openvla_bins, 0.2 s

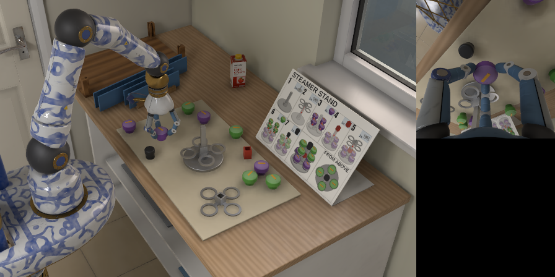R -151 -25 1788, 0 77 63, 63 -49 60, 40, tips 0 -28 146, 24 14 145, -24 14 146. Camera 1192, 0 -78 -63

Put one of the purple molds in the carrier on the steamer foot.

157 137 109 129 167 160 46 128 128 128 128 128 128 128 128 128
